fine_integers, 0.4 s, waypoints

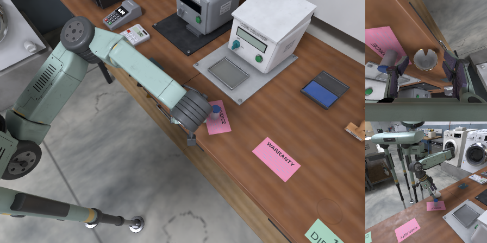R 418 -465 919, 47 6 -88, -12 99 0, 79. Camera 69 -492 1524, 47 7 -88, 8 -100 -3
41756,-46549,91855,-1655,26482,435,7921

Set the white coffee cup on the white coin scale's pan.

42357,-46519,90796,-1690,26477,434,7920
